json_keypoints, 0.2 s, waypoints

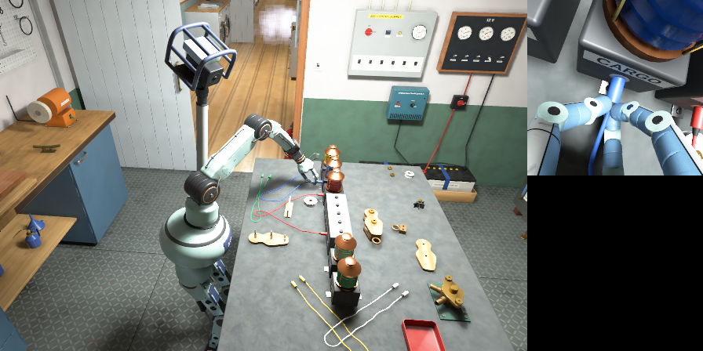R 514 438 46, 60 -10 -80, -15 -99 1, 2, tips 0 -13 145, -1 4 145, -10 2 150. Base. Camera 352 -1206 1196, -7 82 -57, 100 9 1
{"arm": {"points": [442.6, 449.5, 141.9, 515.8, 448.7, 46.2, 512.5, 427.0, 46.3], "thumb": [0.0, -12.8, 144.7], "index": [-1.3, 3.6, 144.7], "middle": [-10.0, 2.2, 149.8]}, "base": [0.0, 0.0, 0.000]}

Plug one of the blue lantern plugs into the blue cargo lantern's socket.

{"arm": {"points": [440.1, 448.8, 139.9, 514.2, 453.1, 44.1, 508.9, 420.2, 44.3], "thumb": [0.0, 1.2, 137.7], "index": [-18.3, -10.4, 130.6], "middle": [20.0, -11.8, 128.8]}}
